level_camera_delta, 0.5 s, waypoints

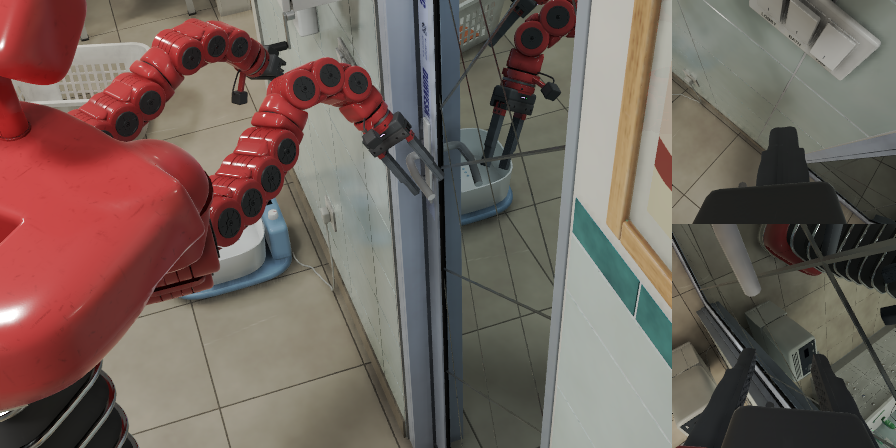R 54 1208 1389, 56 79 -25, 81 -58 -2, 46. L -194 1194 1686, 46 80 38, 84 -25 -48, 0. Camera 2352, -6 68 73, 100 9 0

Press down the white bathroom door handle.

R494559556522453484500 L562545532534491475501
